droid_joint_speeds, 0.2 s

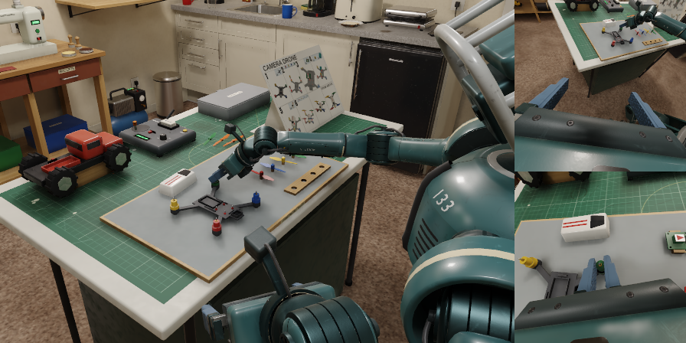R joints 64 37 -62 67 -132 48 27, 718 -281 55, 73 6 -68, 8 -100 0, 15. L joints -8 57 58 143 -72 90 -2, 302 283 268, 59 -56 -58, -69 -72 -1, 110. Torso joints 325. Base. Camera 126 634 674, 39 -78 -48, -89 -45 1

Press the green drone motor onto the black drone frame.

[0.04, 0.06, 0.03, 0.13, 0.00, 0.07, 0.04, 0.74, 0.00, -0.02, 0.04, 0.01, 0.02, 0.03, 0.00, 0.00, 0.000, 0.000, 0.000, 0.00]
